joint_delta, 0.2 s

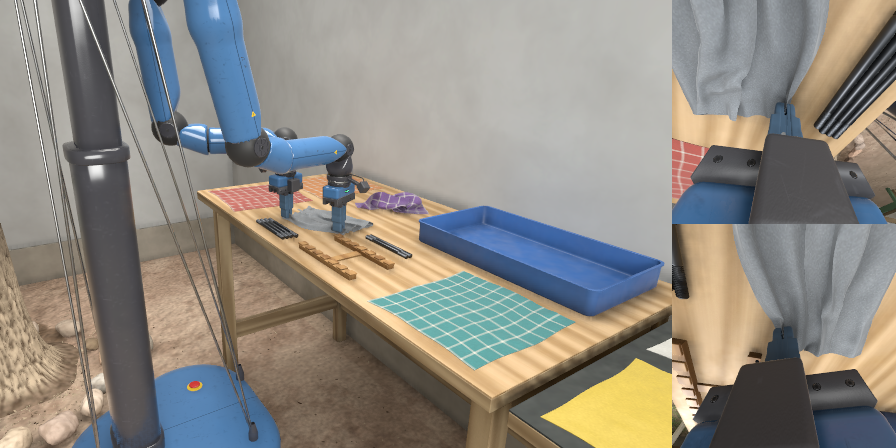R joints -17 7 81 0 -88 -98, 461 -101 19, 0 0 -100, 91 42 0, 2. L joints -23 -3 92 0 -89 -54, 392 84 18, 1 1 -100, -98 -22 -1, 2. Torso joints 781. Base. Camera -265 -1200 478, 52 79 -32, 84 -54 1

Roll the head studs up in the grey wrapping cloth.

R497496531497479523503 L509502527499479480498 B500500500
